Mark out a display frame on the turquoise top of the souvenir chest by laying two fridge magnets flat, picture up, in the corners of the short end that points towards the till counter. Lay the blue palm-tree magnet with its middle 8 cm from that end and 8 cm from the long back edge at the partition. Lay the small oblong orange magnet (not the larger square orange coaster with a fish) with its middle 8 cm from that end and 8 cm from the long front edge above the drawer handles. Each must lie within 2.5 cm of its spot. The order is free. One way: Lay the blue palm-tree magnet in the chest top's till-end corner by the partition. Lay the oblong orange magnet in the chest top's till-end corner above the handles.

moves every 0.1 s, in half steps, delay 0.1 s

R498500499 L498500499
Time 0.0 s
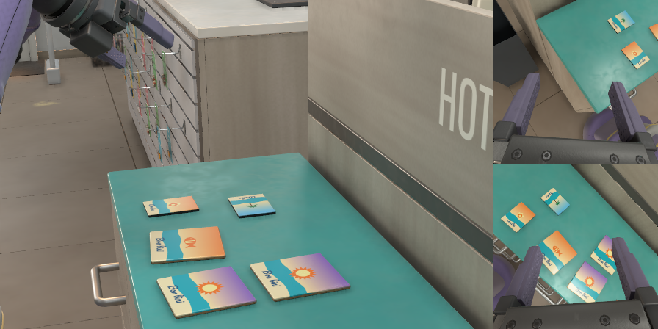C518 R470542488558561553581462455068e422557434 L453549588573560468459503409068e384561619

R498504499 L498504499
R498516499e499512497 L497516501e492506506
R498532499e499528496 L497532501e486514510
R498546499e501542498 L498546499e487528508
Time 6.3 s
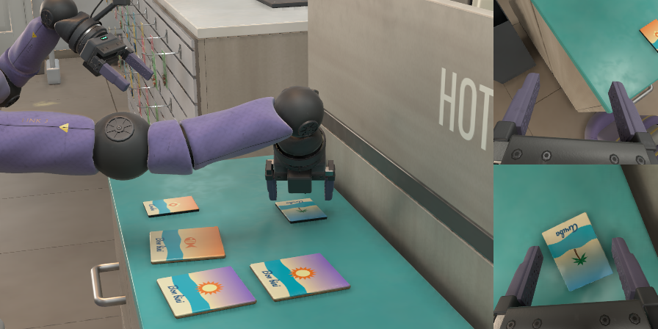C518 R518603522504582557600500493068e460569483 L453574588573560468459502409068e380581622

R491518495
R492510497
hold
hold
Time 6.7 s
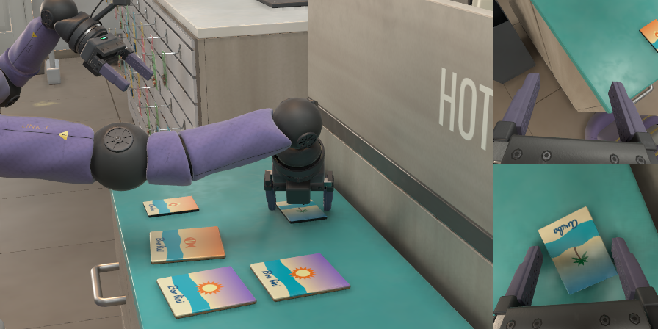C518 R517606521504582557600500492068e460572482 L453574588573560468459502409068e380581623

R494498498501500498460
R494498498501500498460
R492498497500502500460
R492500497500502500490
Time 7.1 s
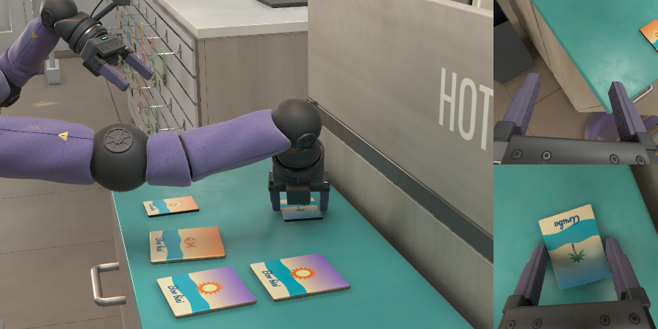C518 R517606521505582557600499492054e460572482 L453574588573560468459502409068e380581623

R494498498500500500490
R494486500500500500490
R493474502
R491466508
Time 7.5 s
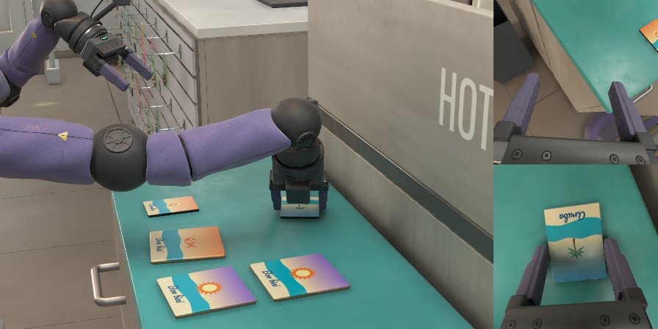C518 R517606521505582557600500491054e460572481 L453574588573560468459502409068e380581623

R489466513
R491478509
hold
hold
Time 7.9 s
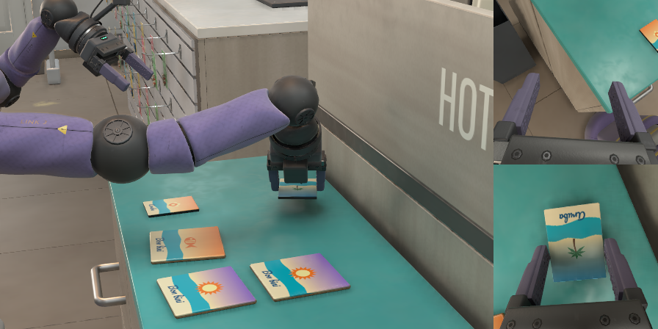C518 R517599524505582557600500491054e460570482 L453574588573560468459502409068e380581623

hold
hold
R492498497
R491500497
R491500497
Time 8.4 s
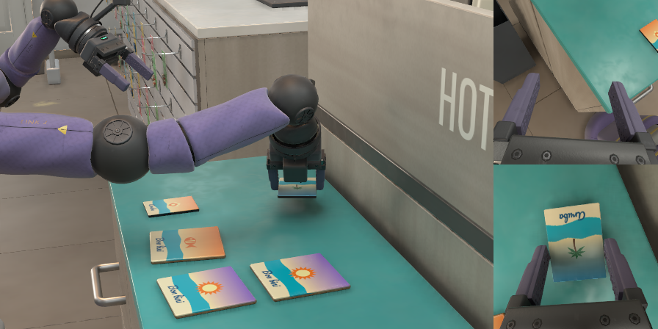C518 R516599524505582557600500491054e460570482 L453574588573560468459502409068e380581623

hold
hold
R490496511500502500500
R486496529500508500500
